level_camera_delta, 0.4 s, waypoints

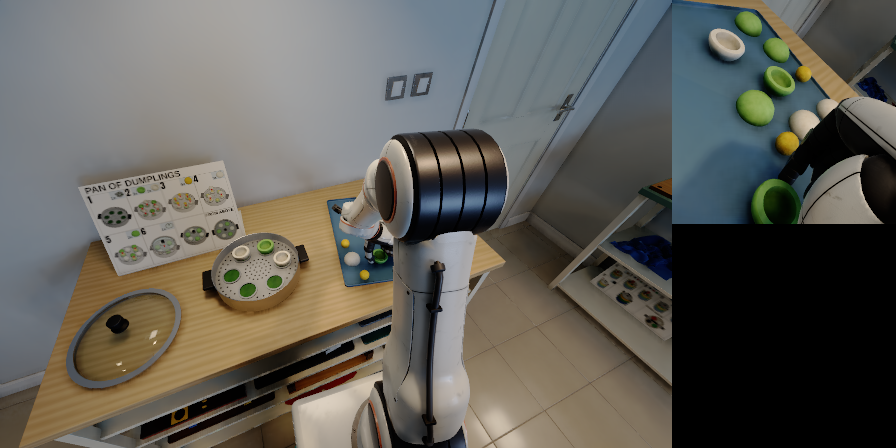R 152 715 584, 0 100 0, 82 0 58, 31, tips 21 30 177, 22 103 178, 9 61 103, -14 57 92, -30 56 83. Base. Camera 748, 0 70 72, 100 0 0

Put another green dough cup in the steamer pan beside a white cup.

R489461498500495500484t500504499i500495499m500501494r500501494l500500496 B500500500
